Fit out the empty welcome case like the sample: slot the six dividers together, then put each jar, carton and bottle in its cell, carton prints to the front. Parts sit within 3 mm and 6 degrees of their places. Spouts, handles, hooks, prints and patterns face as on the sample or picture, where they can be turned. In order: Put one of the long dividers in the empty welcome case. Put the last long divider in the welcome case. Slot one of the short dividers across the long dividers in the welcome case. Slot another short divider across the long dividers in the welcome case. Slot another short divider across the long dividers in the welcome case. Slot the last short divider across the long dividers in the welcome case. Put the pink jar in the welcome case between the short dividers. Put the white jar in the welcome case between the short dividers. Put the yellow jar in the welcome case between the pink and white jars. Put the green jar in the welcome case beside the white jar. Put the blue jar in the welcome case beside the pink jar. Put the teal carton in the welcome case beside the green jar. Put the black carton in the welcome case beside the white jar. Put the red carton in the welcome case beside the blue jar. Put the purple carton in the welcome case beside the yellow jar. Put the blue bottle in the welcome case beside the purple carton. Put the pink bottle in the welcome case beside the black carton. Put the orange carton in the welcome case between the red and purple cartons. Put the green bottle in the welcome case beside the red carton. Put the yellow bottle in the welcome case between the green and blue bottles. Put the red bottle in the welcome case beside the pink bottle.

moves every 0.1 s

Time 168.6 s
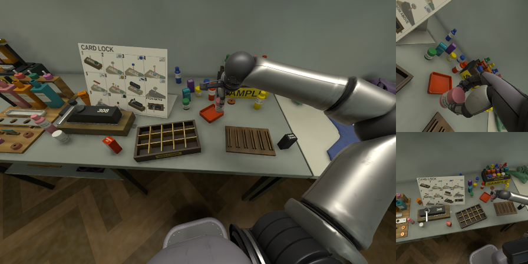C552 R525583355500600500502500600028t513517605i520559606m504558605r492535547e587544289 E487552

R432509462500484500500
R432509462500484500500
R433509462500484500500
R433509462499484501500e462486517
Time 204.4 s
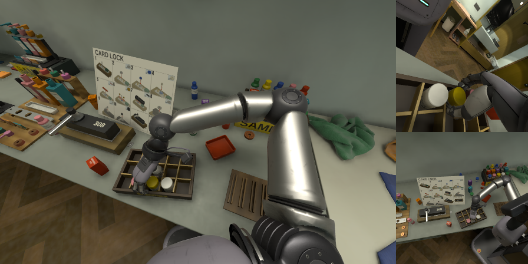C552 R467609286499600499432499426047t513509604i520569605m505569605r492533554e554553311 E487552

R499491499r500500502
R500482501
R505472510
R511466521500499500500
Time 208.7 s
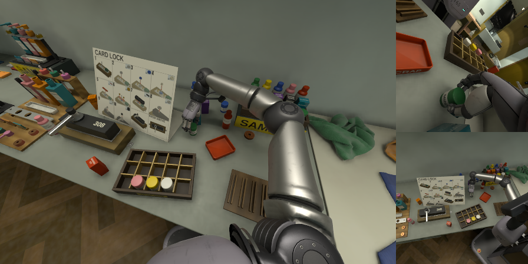C552 R498611346500600500438500422037t513514604i520564605m506564605r492534555e559565312 E487552

Rt500504500i500495500m500495500
Ri500495500m500495500
Rt500499500i500495500m500495500
Rt500504500i499498500m500499500
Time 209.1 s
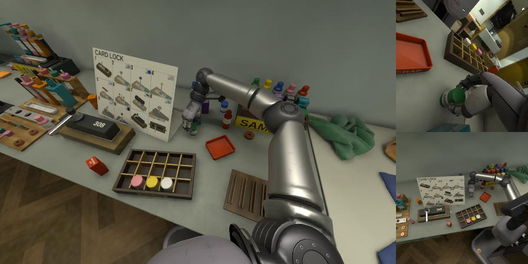C552 R498611346500600500438500422031t512515604i521559606m506560605r492534555e559565312 E487552

Rt501513498i499496499m500497499r500501498
Rt502521495i499493498m499494497r500500497
R499495499t502520495i499492498m499492497
R499486498t502520494i499489497m499489496r500500498
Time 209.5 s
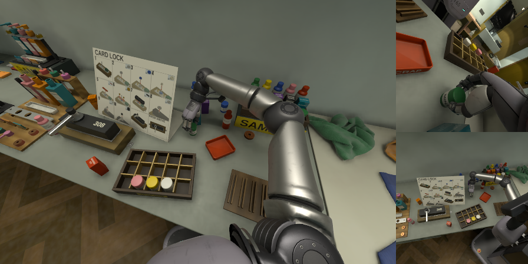C552 R498611346500600500438500422028t513518604i520560605m505560605r492534552e559565312 E487552

R498474491t502519495m500489497r500500498
R497464478500499500500r500500498
R495461461r500500498
R493465445500498500500e526485488
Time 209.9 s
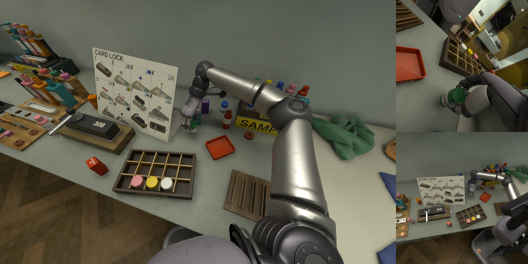C552 R497602341500600500438500421028t513518604i521559605m505559605r492534550e562560310 E487552

R492473434500498500500t501520495r500501498e529488486
R492480428500498500500e528491486
R492486425500498500500e525492486
R492490423499498500500r500501499e520493488
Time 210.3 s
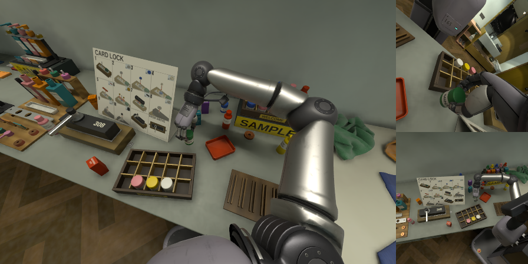C552 R494595320500600501440501420028t512518604i521559605m505559605r492535548e571557306 E487552

R491494422499497500500
R491497422
R491502426499498500500
R492508433499498500500
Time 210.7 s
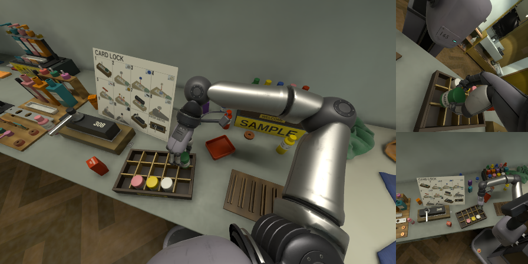C552 R492593297500600501442500419028t512518604i521559605m505559605r492536548e575554303 E487552

R494513448
R496515467
R498513483
hold
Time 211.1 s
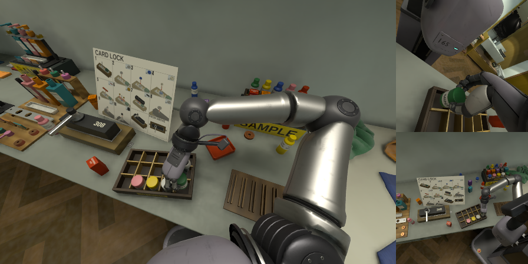C552 R491597284500600500443500418028t512518604i521559605m505559605r492536548e575553303 E487552

hold
hold
R499500500
hold
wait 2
